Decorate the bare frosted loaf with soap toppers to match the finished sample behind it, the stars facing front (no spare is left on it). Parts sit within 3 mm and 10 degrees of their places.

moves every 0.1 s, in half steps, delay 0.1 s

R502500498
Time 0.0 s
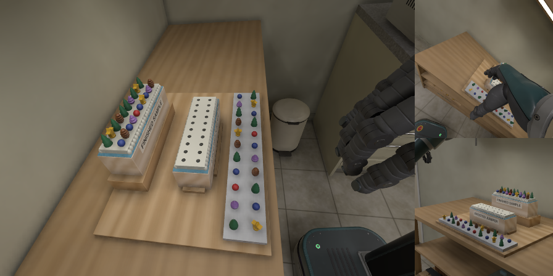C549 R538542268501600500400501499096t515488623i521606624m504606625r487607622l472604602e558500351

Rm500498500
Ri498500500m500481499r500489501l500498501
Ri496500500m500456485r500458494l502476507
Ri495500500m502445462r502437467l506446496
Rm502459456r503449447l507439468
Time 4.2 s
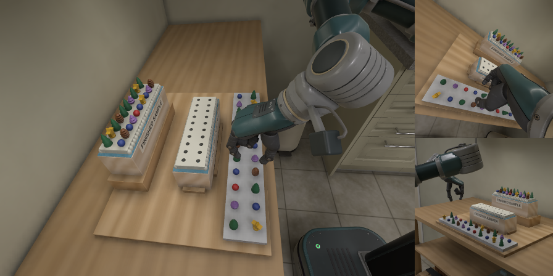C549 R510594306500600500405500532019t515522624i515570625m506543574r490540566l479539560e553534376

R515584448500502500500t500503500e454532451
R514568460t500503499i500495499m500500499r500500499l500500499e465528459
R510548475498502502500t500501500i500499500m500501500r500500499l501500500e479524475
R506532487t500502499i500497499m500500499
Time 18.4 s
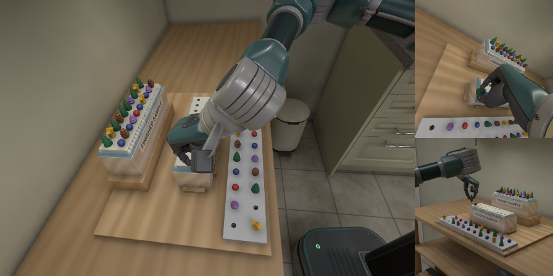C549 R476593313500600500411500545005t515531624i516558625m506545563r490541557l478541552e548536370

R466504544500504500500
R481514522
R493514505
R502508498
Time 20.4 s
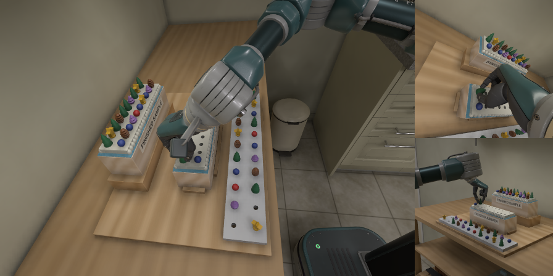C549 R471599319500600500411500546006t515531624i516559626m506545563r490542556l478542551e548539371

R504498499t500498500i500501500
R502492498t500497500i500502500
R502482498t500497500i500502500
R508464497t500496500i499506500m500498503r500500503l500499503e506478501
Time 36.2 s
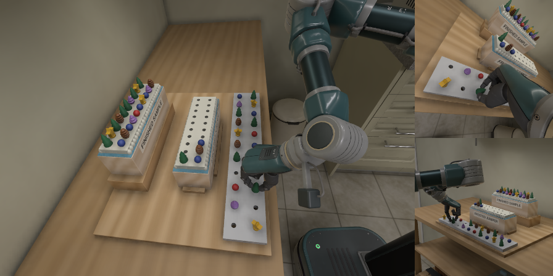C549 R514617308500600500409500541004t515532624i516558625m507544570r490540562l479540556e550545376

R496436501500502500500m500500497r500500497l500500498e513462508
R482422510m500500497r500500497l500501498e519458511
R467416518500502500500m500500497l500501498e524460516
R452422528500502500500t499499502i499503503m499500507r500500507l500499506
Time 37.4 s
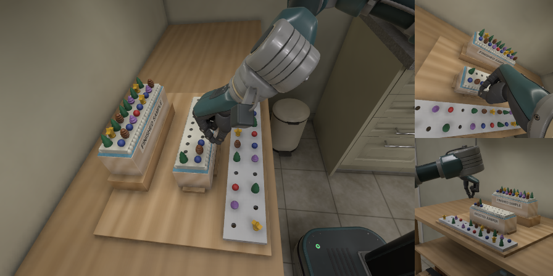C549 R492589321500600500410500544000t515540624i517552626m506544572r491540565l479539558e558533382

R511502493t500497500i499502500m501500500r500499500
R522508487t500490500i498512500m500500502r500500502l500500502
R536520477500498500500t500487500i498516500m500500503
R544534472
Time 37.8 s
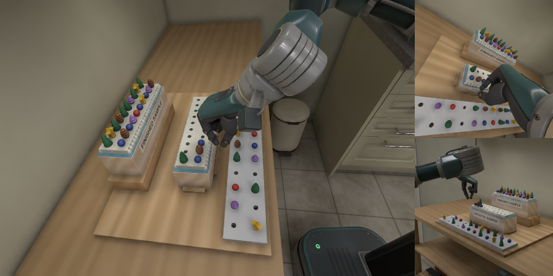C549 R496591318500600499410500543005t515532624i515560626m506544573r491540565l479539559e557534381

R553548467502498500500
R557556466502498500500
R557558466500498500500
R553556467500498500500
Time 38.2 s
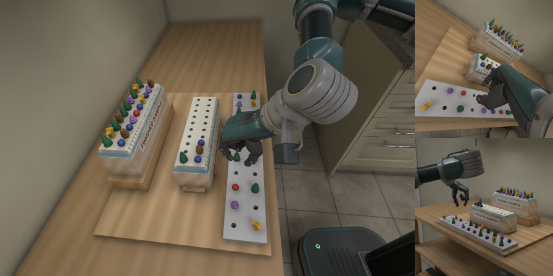C549 R507602312500600500409500542014t515526624i515567626m506544574r491540566l479539559e554538379

R544552474500496500500
R531542480
R520530489
R511518493
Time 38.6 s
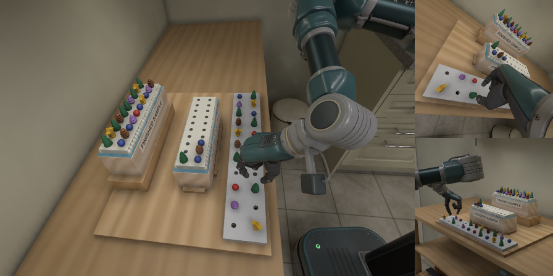C549 R514611308500600500409500540014t515526624i515567626m506544574r491540566l479539559e551542377

R505508495
hold
hold
hold
R500512500
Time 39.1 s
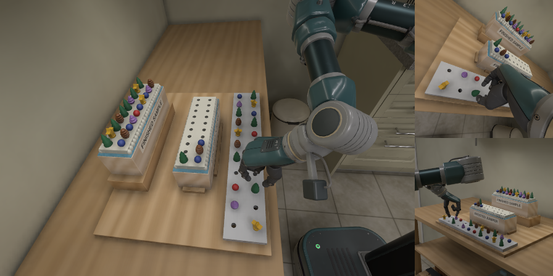C549 R515612307500600500408500540014t515526624i515567626m506544574r491540566l479539559e551543377

R500526500
R500534498
R502532498
R502522498e498506500
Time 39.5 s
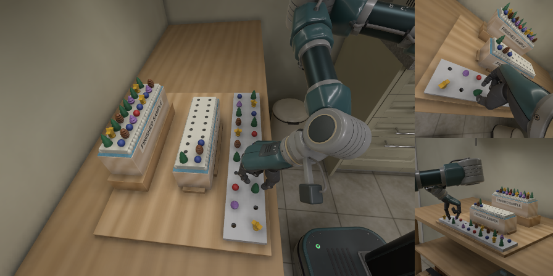C549 R514618308500600500408500540014t515526624i515567626m506544574r491540566l479539559e550546376

R502512498
hold
hold
Rt500503500i500496500
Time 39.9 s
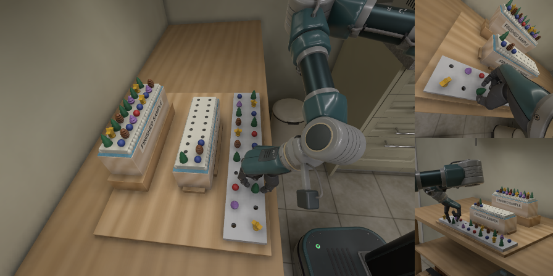C549 R514620308500600500408500540014t515526624i515567626m506544574r491540566l479539559e550546376

Rt500506500i501494500
Ri501494500
Rt500505500i501494500
Rt500504500i500494500
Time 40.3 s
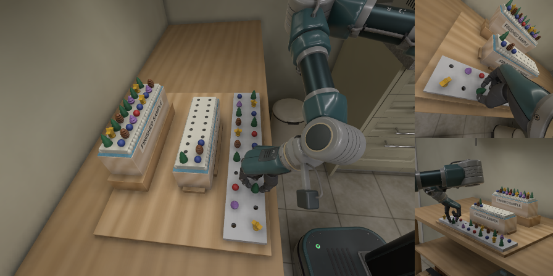C549 R514620308500600500408500540007t515531624i516562626m506544574r491540566l479539559e550546376

Rt500502499i500497499
Rt501506498i501493497m500500498r499500499l500500499
Rt501511497i502490496m500500497r500500497l500500497
Rt501512496i502490496m500500497l501500497
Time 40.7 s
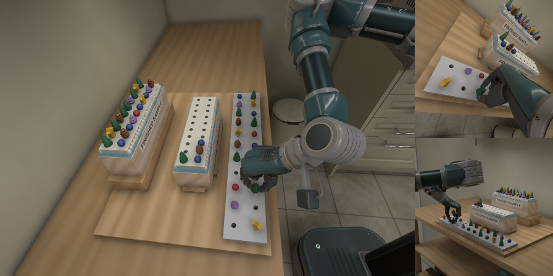C549 R514620308500600500408500540005t515531624i516559625m506544573r490540565l479539559e550546376

Ri502490497m500500497r500500497
Ri501489497m500500497r500500497l501501498
Rm500500497l500500498
Rm500500497r500500497l500500498
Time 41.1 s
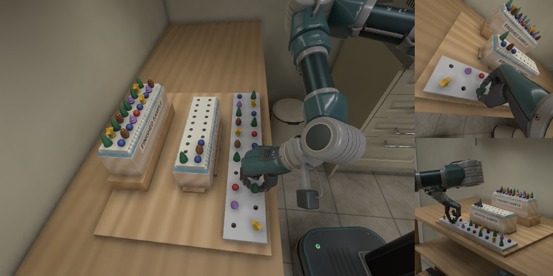C549 R514620308500600500408500540004t515533624i516559626m506544569r490540561l479540555e550546376

Rt501511497i502489496m500500497r500500497l500500498
hold
Rm500500497r500501498l500501498
hold
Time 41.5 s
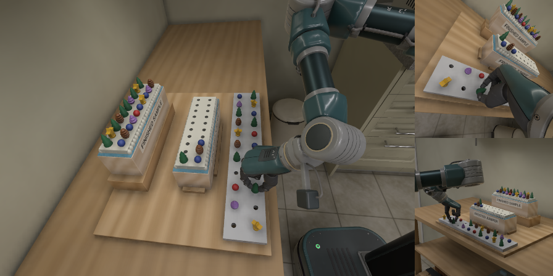C549 R514620308500600500408500540004t515532624i516559625m506544566r491540558l479540553e550546376

R502498498m500500497
R502488498m500501498r499501499l500501499
R502474498
R500454500
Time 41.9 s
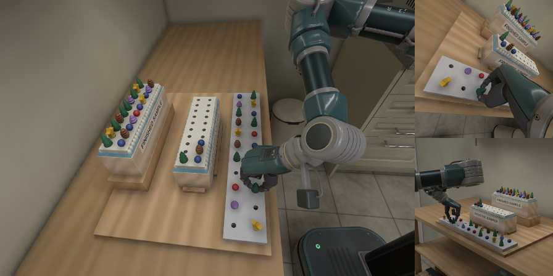C549 R514618308500600500408500540005t515532624i516559625m506545563r490541557l479541551e550545376

R496438501500502500500r500502499l500501499
R482422510
R467416518502502500500
R452422528502504500500
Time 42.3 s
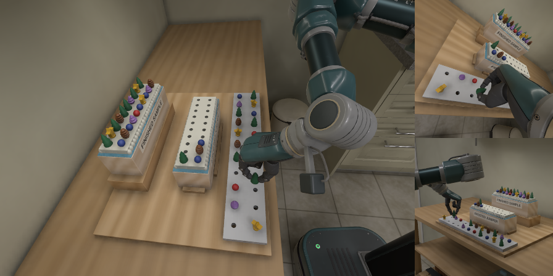C549 R511605309500600500409500541005t515532624i516559625m506545563r490543556l478542551e554538379

R441432532500504500500
R432442539
R427454542500502500500
R423466544e507492505
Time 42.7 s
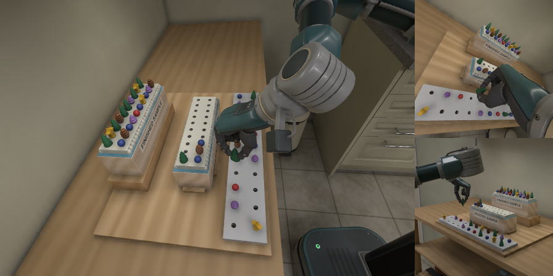C549 R498591317500600500410500543005t515532624i516559625m506545563r490543556l478542550e557534381

R421476545500504500500e500494498
R419492547
R423508546502502502500
R441526534502502502500
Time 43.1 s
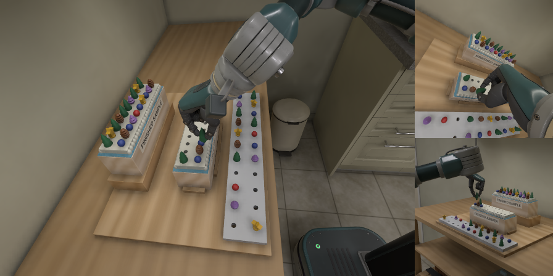C549 R480588327501600500411501545005t515532624i516559625m506545563r490543556l478542550e556535380

R463536521
R485532508500502502500
R498522502
R502510498
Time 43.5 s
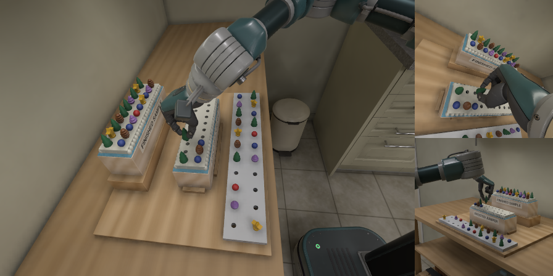C549 R473594332500600500411500546005t515532624i516559625m506545563r490543556l478542550e554538380

hold
R503500496
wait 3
R502500498
R502504498
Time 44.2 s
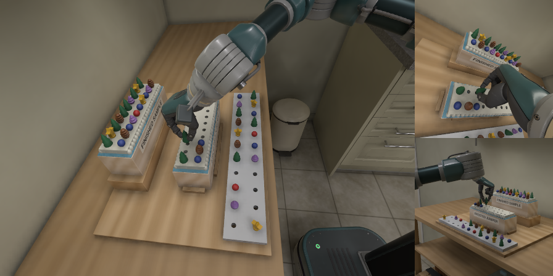C549 R473595332500600500411500546005t515532624i516559625m506545563r490543556l478542550e554538380

R500510498
R502516498
R502518498
R502516498
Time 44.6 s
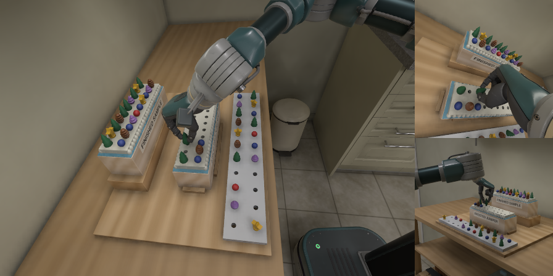C549 R473598332500600500411500546005t515532624i516559625m506545563r490543556l478542550e554540380

hold
hold
hold
Rt501506499i501494499
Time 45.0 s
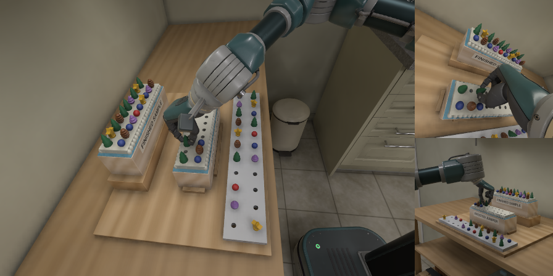C549 R473600332500600500411500546005t515532624i516559625m506545563r490543556l478542550e554540379

R505500497t500499500i500499500
Ri500501500
Rt500498500i500501500
R502492498t500498500i500502500
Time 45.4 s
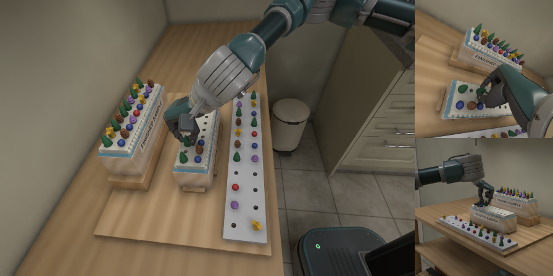C549 R473600332500600500411500546007t515530624i516560626m506545563r490543556l478542550e554540380

R503482496t500497500i499503500
R505464495t500496500i499506499m500498503r500499504l500498503
R512454486500498500500t500498500m500499503l500499503
R531454464t500499500m500499507r500498507l501498506
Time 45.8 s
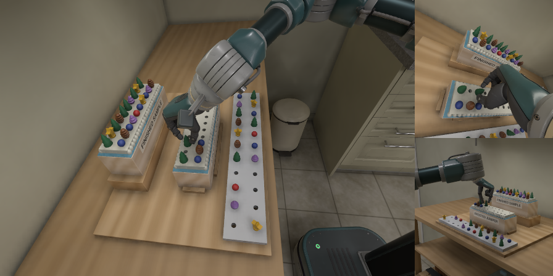C549 R474595331500600500411500546012t515527624i515565625m506544564r490542558l478541552e554538380

R549468440500496500500m500501505l501499503
R559492425m500500503r500501503
R561516422502496500500m500500502r500500502l500500502
R559536425m500500502r500500502l500500503e479500475
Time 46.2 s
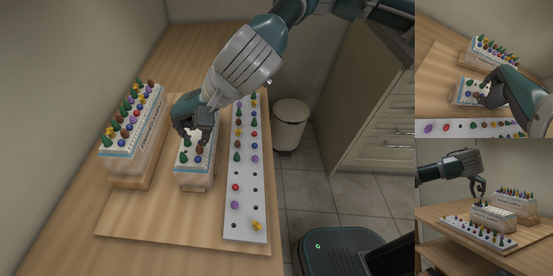C549 R484591319500600500410500544014t515527624i515567625m506544570r490541563l479540556e552535376

R556546429500498500500m500500502r500499502l500500502e476504470
R554554433500498500500m500500502l500500502
R551560439500496498500m500500502
R541560449m500500502
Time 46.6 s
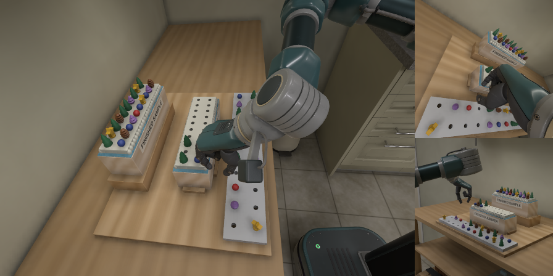C549 R495601304499600501409499542014t515527624i515567625m507544572r490541565l478539559e547537369

R529552464498498500500m500500502
R517540480
R507528491500498500500
R503514496
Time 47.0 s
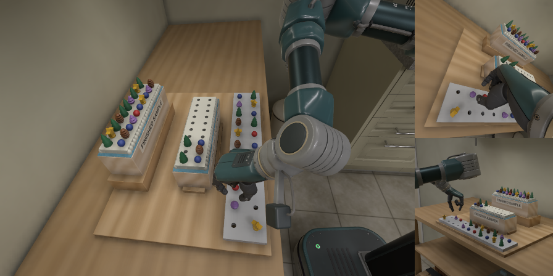C549 R500611298500600500409500541014t515527624i515567625m507543574r490541566l478539559e544542366

R503504496
hold
hold
R502514498
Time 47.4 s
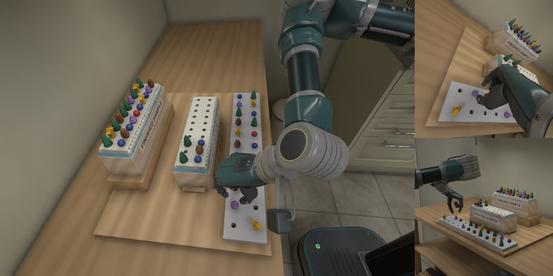C549 R500612298500600500408500540014t515527624i515567625m507543574r490541566l478539559e544542366

R502528500
R502536500
R502532498
R502522498
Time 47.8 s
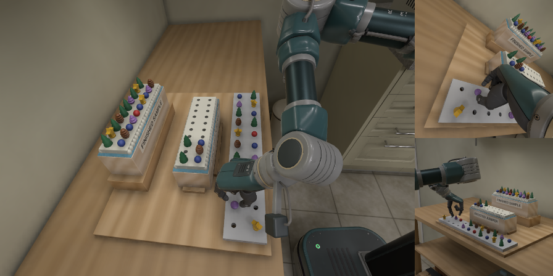C549 R501619298500600500408500540014t515527624i515567625m507543574r490541566l478539559e543546365

R502512498t500502500i500499500
Rt500505500i500496500
R502502498
Rt500504500i500496500
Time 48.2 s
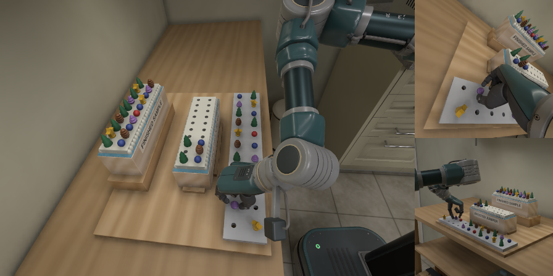C549 R501621298500600500408500540009t515530624i515565625m507543574r490541566l478539559e543547365

Rt500504500i500496500
Ri500496500
Rt500504500i500496500
Rt500499500i501496500
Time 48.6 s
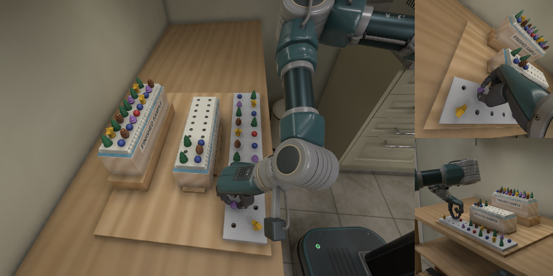C549 R501621298500600500408500540004t515534624i515561625m507543574r490541566l478539559e543547365

Rt500502499i500498499
Rt501506498i501495498m500500498r500500499l501500499
Rt501512497i501492497m500500497r500500497l501500497
R502488498t501512497i502491497m500500497
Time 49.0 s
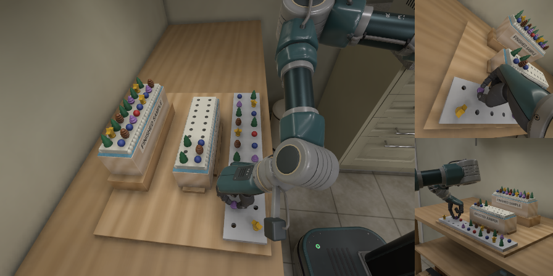C549 R501621298500600500408500540002t515535624i516559625m507544573r490541564l479539558e543547365

R502474498t501510497m500500497r500500497
R499452504i502490497m500500497r500500497l500500498
R494438513500502500500m500500497l500500498
R485428532500504500500i500498500m500500497r500500497l501501498
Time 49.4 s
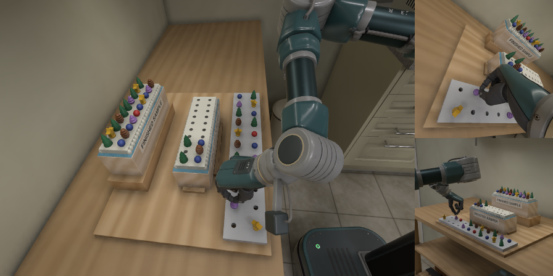C549 R500612299500600500409500541000t516542622i517552623m507544569r490540561l479540555e544542367

R479426552t500503499i500497499m500500497r500500497l501501498
R472430567500502500500t499497502i499503502m499500506r500500506l500499505
R470438572500504500500t499498502i499502502
R467446576
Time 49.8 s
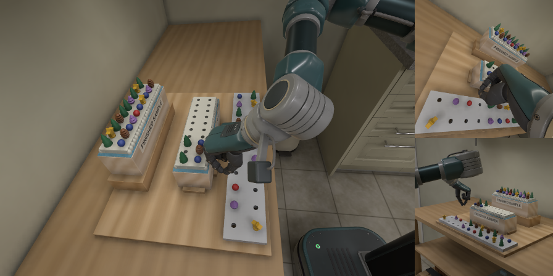C549 R494598313500600500410500543000t515540624i516555625m506543572r491540564l479539558e552537377

R465454580502504500500t500502501i500497501m500500502
R470470570t500503500i500496500e534492533
R485486538t500502500i500497499
Rt501507498i502492497m500500499r500500499l500500499
